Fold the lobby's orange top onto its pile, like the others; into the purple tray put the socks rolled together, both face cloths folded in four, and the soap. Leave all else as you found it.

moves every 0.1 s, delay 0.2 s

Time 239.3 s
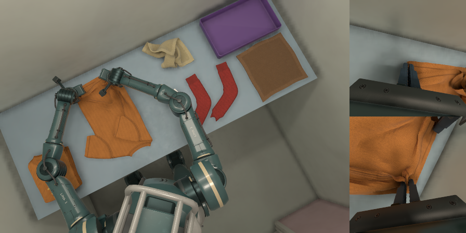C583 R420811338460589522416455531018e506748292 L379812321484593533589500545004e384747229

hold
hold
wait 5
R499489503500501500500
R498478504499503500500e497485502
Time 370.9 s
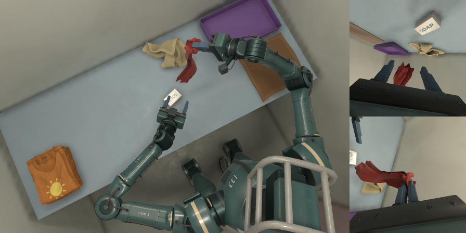C583 R518716340418550527453413516005e619738315 L504770302527550582405504530070e443734199

hold
hold
L499494504500501500525
L499488510500502500500
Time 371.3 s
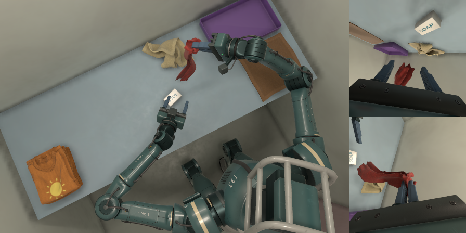C583 R518716340418550527453413516005e619738315 L504770302527550582405504530070e443734199

L500485516500503500500
L500485519500504501500
L502487520500504501500
L504491521500504500500
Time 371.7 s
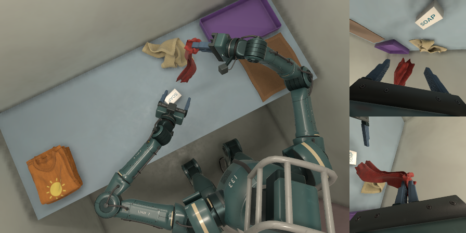C583 R518716340418550527453413516005e619738315 L504764308531550581406503534095e444729203

L506498521500504499500
L508502521499503498500
L510505522499503498500
L510508521
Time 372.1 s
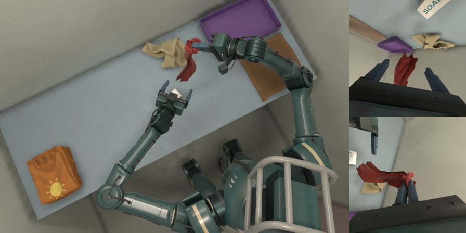C583 R518716340418550527453413516005e619738315 L507763318536550579408505539095e446726212

L509510518500501499500
L508510516500500499500
L506508512500499499500
L504506508
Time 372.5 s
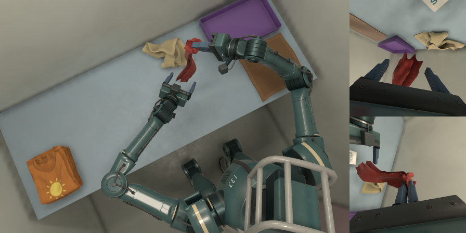C583 R518716340418550527453413516005e619738315 L511767326539550578409507541095e450727221

L502504504
hold
hold
hold
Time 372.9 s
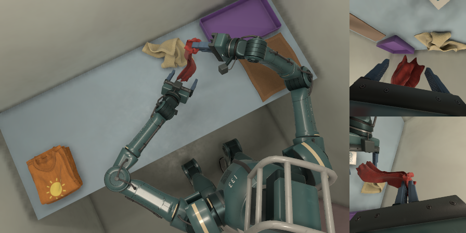C583 R518716340418550527453413516005e619738315 L512768328538550578409507540095e451729223

hold
L499500500499500500460
L499500500499500500460
L500500500500500500460
L500500500500500500460
L500500500500500500460
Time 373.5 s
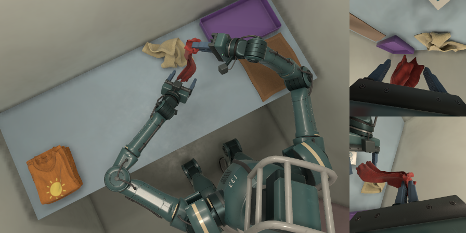C583 R518716340418550527453413516005e619738315 L512768328538550578409508540077e451728223

L500500500500500500460
L500500500500500500460
L500500500500500500460
L500500500500500500463
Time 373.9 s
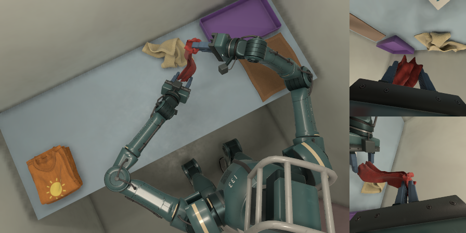C583 R518716340418550527453413516005e619738315 L512768328538550578409508540041e451728223

hold
hold
hold
hold
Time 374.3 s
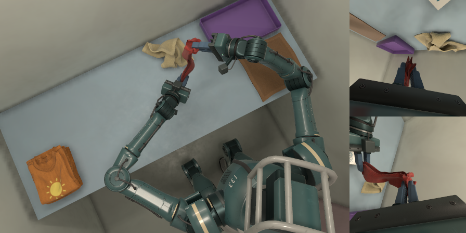C583 R518716340418550527453413516005e619738315 L512768328538550578409508540006e451728223

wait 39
L500501501
hold
L500501501
hold
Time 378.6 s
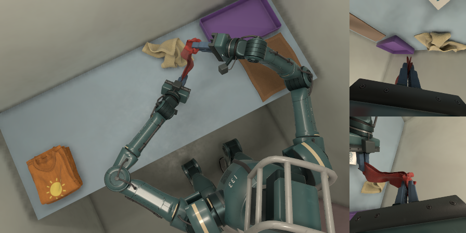C583 R518716340418550527453413516005e619738315 L512769329538550578409508540004e451728223

L499501501
hold
L500501501
L500501501
hold
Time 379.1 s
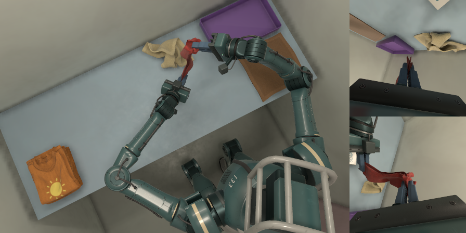C583 R518716340418550527453413516005e619738315 L512769329538550578409508540004e451728224

L499501501
hold
hold
L500501501
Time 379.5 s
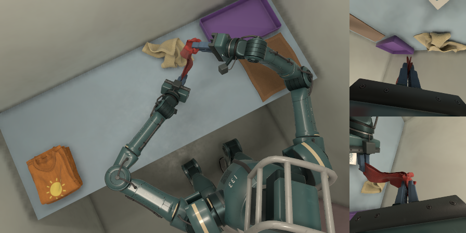C583 R518716340418550527453413516005e619738315 L512769329538550578409508540004e451729224

hold
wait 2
L499500500
hold
hold
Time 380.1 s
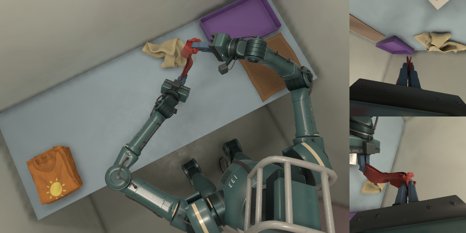C583 R518716340418550527453413516005e619738315 L512770330538550578409508540004e451729224

hold
R498499500 L500500500499499497500
R497499501500501499500 L500500500498497494500
R498500500 L500500500496495491500
R501500498500502500500 L501499500494494488500
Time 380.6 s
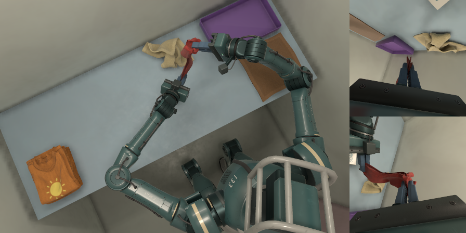C583 R517716340418550527453413516005e618738315 L511770330539550578408511539004e451729224

R504499497 L501499500494493487500
R506499496500502500500 L500499500493492486500
R507500495500503500500 L499499500493492486500
R508500495500503500500 L500499500493492486500
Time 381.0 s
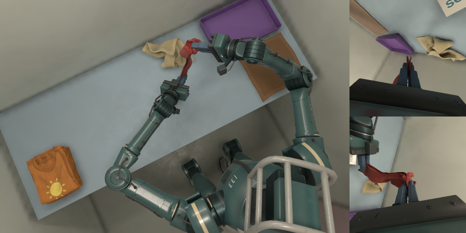C583 R518716339419550529453414517005e619738315 L512769330540549577409530529004e451731223

R509500494500503500500 L500499500493492486500
R510500493500503500500 L500499500492493486500
R511501492500503500500 L500499500492493485500
R512502491500503500500 L500500500492492485500
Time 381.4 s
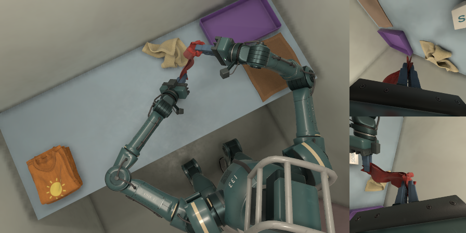C583 R522716337420550533453414519005e622738315 L511769330542549576415551514004e451733223

R512503489500503500500 L500499500493492486500
R512504489500503500500 L500498500493493486500
R512505488500503500500 L500499499492493486500
R512506487500503501500 L500500499492492486500e500499500
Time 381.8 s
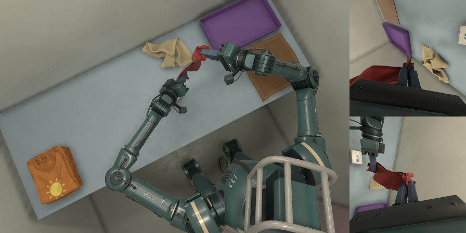C583 R527717332422551537454414521005e626739315 L511768330544548576428569498004e450735223

R512506486500503501500 L500499500492492486500
R513507486500503500500 L500499500492493486500
R511509485500503500500 L499500500491493487500
R510510485500503500500e510500498 L499499500491492487500
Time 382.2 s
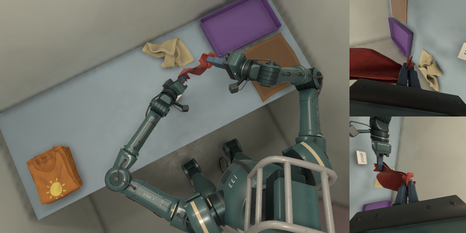C583 R532720327424550541456413523005e631741314 L511768329546548575445582482004e450735222

R510512484500502500500 L500499500492492486500
R509513484500502500500 L500499500492493486500
R508514483499502500500 L499500500491493486500
R507514483499502500500 L500499500491493487500
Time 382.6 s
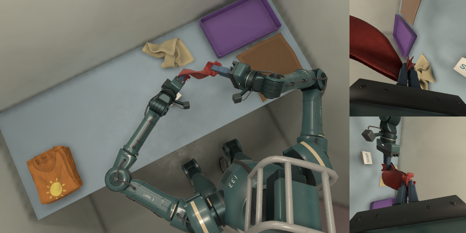C583 R537725320425550544457413525005e635742313 L511768329548547574466588466004e450736222

R506514484500502500500 L500499499491493487500
R505515484500502500500 L500499500491493486500
R504517484500502500500 L499499500491492486500
R502517484500502500500 L500499500491492487500
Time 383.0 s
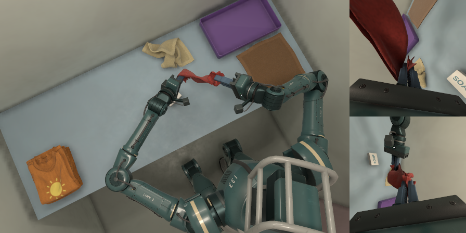C583 R539731313427550546457414527005e637745313 L511767329550547572488587452004e450737222

R501516485 L500499500491493487500
R500517486500501500500 L499499500491493487500
R499518486500502500500 L499499500491493487500e500496501
R497518486 L500499500490493486500
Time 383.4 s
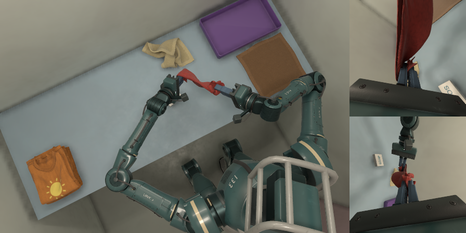C583 R540739306428550548458414528005e635748312 L511767329552547572511579440004e450737222

R495517488499501501500 L500499500490493486500
R495517489499502501500 L500499500490493487500
R494518489 L500499500490492487500
R493517490500501500500 L500499500491492487500
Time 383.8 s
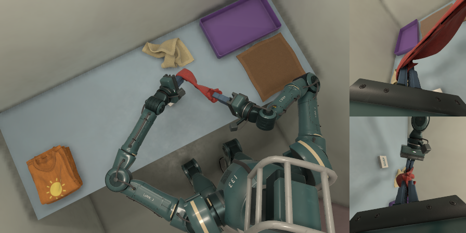C583 R539746301429550550459414529005e631753312 L511766329554546570533565432004e450737222

R492517492500502500500 L499499500491493487500
R492517493 L499499500490493487500
R491516494500501500500 L499499500489493487500
R491514495500501500500 L500499500490494488500
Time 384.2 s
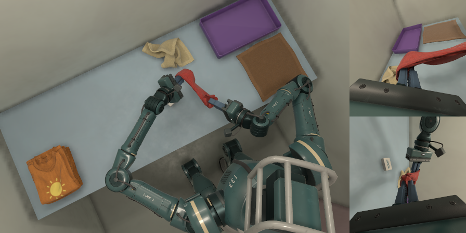C583 R535754297431550552460413530005e626758311 L511766329555546570551547428004e450737222

R494508497 L500499500494496493500
R498502498
hold
hold
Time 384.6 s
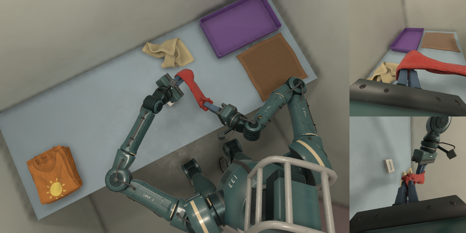C583 R532759295431550553460413530005e623760310 L511765329557546568562531428004e450736222

hold
L500500501
R500501500 L500500501499499498500
R496506499500501500500 L500500501496497494500
R491511498499502500500 L500500500492494489500e500495501
R488513498499502500500 L500499500490493487500
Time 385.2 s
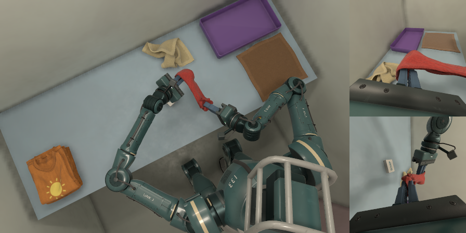C583 R532759295431550553460413530005e622761310 L511765329557546568563529428004e450737222

R488512499 L499498500489492487500
R488510501500501500500 L499499500489493487500
R488510501500502500500 L500500500489493487500
R488509502 L500499501489493487500
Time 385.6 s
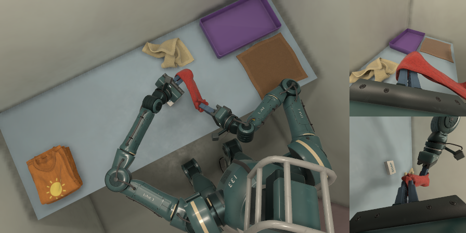C583 R527765295433550554461414532005e617764309 L511765329558545568574506433004e450735222

R489507503500501500500 L500498500489493487500
R489506504499501500500 L500499500489493488500
R489505503499502500500 L500499500489493488500
R491504503500502500500 L500499500489493488500
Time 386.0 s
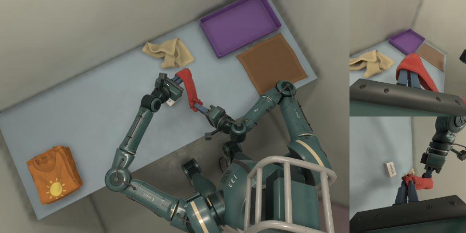C583 R522768296434550556461414532005e614765308 L511764329560544566579480441004e450735222

R492503504 L500499500489493488500
R492503504500501500500 L500499500489494487500e500495501
R493502503500502500500 L500499500489494487500
R494502503 L500498500489493488500
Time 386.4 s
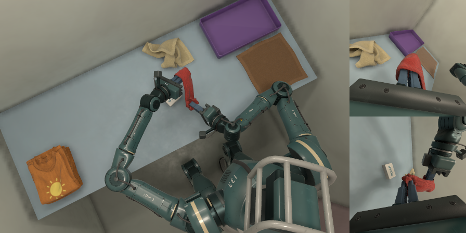C583 R518770298436550558462414533005e611766307 L511764329562544565578457455004e450733223

R495501503500501501500 L500499500488493488500
R495500503500501501500 L500499500488493488500
R496499503499502500500 L500499500488493488500
R497498503 L500498500488494488500
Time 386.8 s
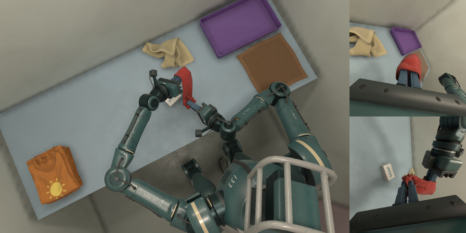C583 R516770300437550559464413534005e609766307 L511764329564543564572437471004e451732223

R497498503500501500500 L500499501488494488500
R497498503500501500500 L500499500488493489500
R497498502500502500500 L500499500488493489500
R498498502500502500500 L500498500489493488500e500504501
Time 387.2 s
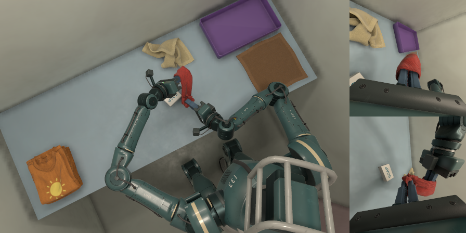C583 R514770301438550561464413535005e607765306 L511763329566543562561421491004e451731224

R498498503 L500499500488494488500
R497498503500501500500 L499499500488494488500
R497498503500502500500 L500499500488493489500e500503501
R498498502500502500500 L500499500488493489500
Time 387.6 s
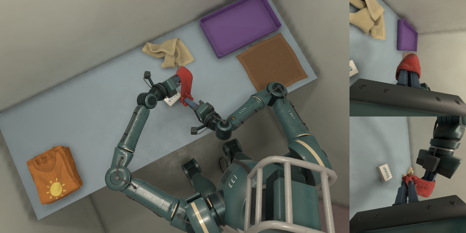C583 R513769302440550562465413536005e605765306 L510763328567543560546412511004e451732224

R498498502 L500499500488494489500
R498498503500501500500e499499500 L500499500487494489500e501504501
R498498503500502500500e496496500 L500499500487493489500
R498498503 L500499500487493489500
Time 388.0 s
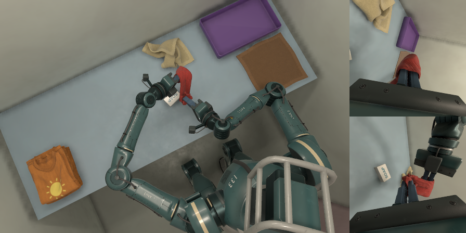C583 R512768304441550564466413537005e604764306 L510762328569542559529409530004e451733224

R498499503500502500500e498498501 L500498500487494489500e501505501
R498498503 L500499500487494489500
R497498502499501500500 L500500500488494489500
R499499501499501500500 L500499500493496493500
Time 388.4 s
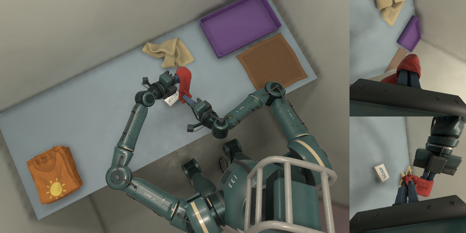C583 R511767305443550565467413537005e602763306 L510762328570542557511414550004e451735224

hold
R500500500
hold
hold
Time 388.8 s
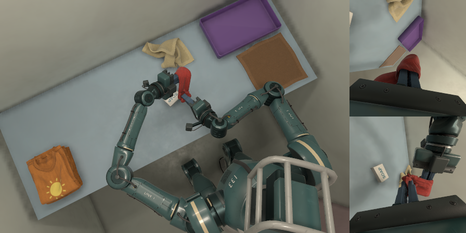C583 R511767306444550566467414538005e602763306 L510762328571541557501418557004e451735224

R498500501 L499500500494498497500
R497500503501501500500 L499499500489495493500e501502501
R499501506 L500499500488494491500
R501502507500501500500 L500500500488494490500
R502502507 L501498500488494490500
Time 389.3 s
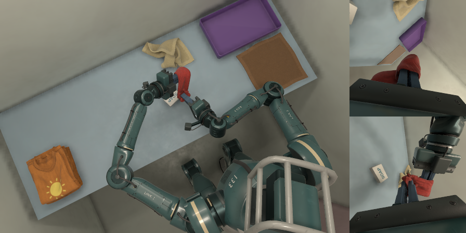C583 R510767307444550567468413538005e601762306 L510762328571542556491426567004e452735225

R502502507500502500500 L501498500488494490500e501503502
R503503508 L500499500487494490500
R503503508500502500500 L499500500487494491500e501505501
R503502508 L500499500488495491500
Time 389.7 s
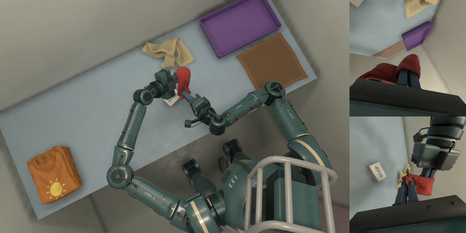C583 R511768310446550568469413538005e603763307 L510761328573541554475442578004e452736225

R502502507500501500500 L500499499488495491500
R501502507499502500500 L500499500487494491500e501501502
R500500506 L500499500487494491500
R499499504500501500500 L500499500487494490500
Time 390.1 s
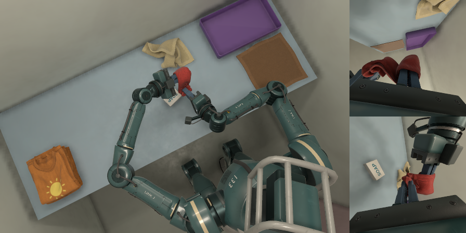C583 R512768313447550569470413539006e605763307 L510761328574542553462462584004e452737226

R498499503500502500500 L500498500488494491500e501504502
R497499503 L500499500488494491500
R497499503500501500500 L499499500488495491500
R499499502 L499499499492497495500
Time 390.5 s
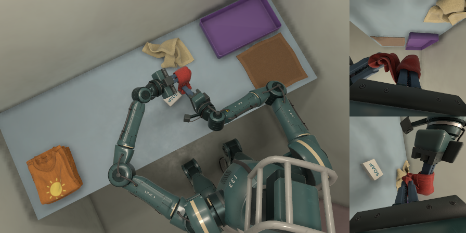C583 R511768315449550570471413540006e604762307 L510760328575541551451483585004e453738226

hold
L500499500
hold
hold
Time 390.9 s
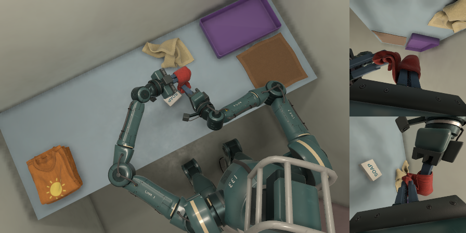C583 R511767316449549570471413540006e603762307 L510760328576541551448491585004e453737226

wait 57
R500501500500501500517
hold
hold
hold
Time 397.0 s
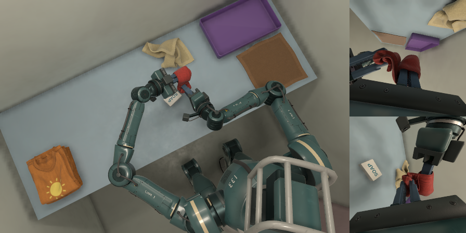C583 R511768316450549571471413540020e603762307 L510760328576541551448491585004e453737226

hold
hold
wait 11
R500502500500499500500 L500500500497498497500
R500505500 L500500500494497494500
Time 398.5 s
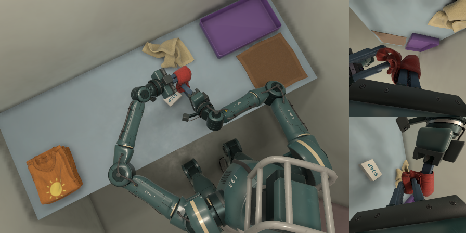C583 R511768316450549571471413540023e603762307 L510760328576541550448491585004e453737226

R501509499 L501500500491496492500e501509500
R501512499 L501499500489495490500
R502513499 L500499500488495489500
R502514499 L500499499489495489500e501508501
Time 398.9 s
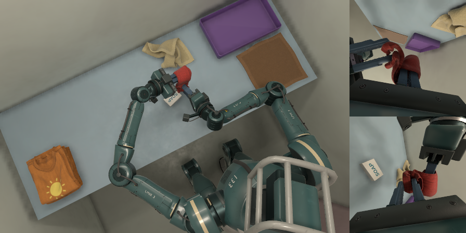C583 R511771315449549570471413540023e604764306 L510760328578538550443508582004e453740226

R502514499 L501499499489495490500
R503514499 L500499500488495490500e501507500
R504514499 L500498500488496490500
R504514499 L500499500488496490500
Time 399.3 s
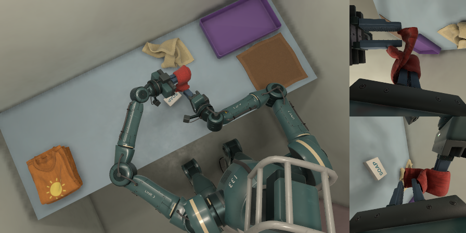C583 R512777315449549570471413540023e607767305 L510759328580535549441531574004e453743226

R504511499 L500499500488496490500
R505508498 L500500500488496490500
R507505498 L500499500488496490500
R509503498 L500499500487496490500
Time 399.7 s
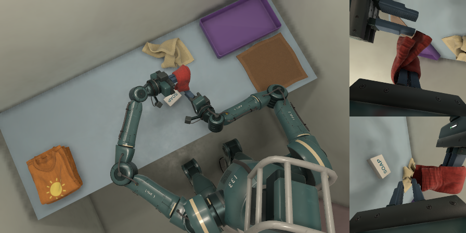C583 R514782314449549570471413540023e609769305 L510759328582531548443552564004e454743227

R511502498 L500499500487497490500
R512502497 L500499500488497490500
R513501498 L500500499488497491500
R513501498 L500500500489497492500
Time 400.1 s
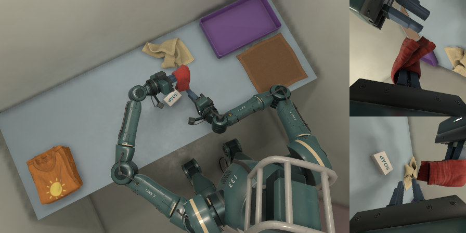C583 R519783313449549570471413540023e613770305 L510758328584528547449571549004e454744227

R511500498 L500499500492498494500
R507500498 L500499500495498496500
R504500499 L499500500497499498500
hold
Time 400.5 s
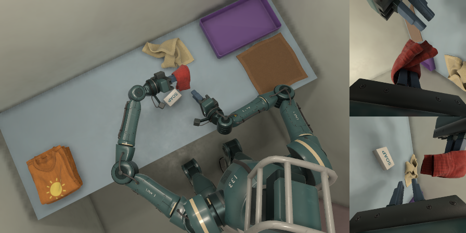C583 R523783312449550570471413540023e617771305 L510758328585525546455581538004e454744227

L500500500
hold
hold
hold
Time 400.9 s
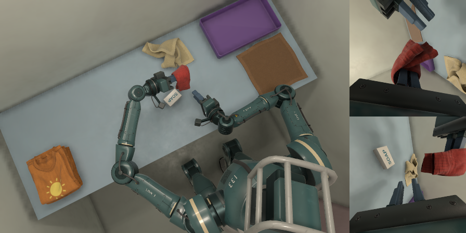C583 R524783312449550570471413540023e618771305 L510758327585525546455581537004e454744228

hold
hold
hold
hold
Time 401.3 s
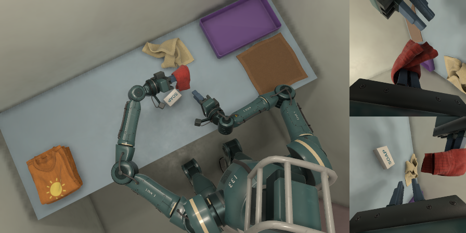C583 R524783312449550570471413540023e618771305 L510758327585526546455581538004e454744228

hold
hold
hold
hold
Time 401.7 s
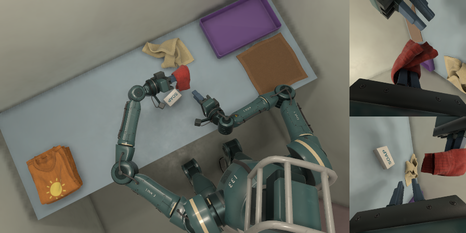C583 R524783312449550570471413540023e618771305 L510758327585526546455581538004e454744228

R504499503497500500540
R509498505494501501540
R514496508490503502540
R516495510488503503540
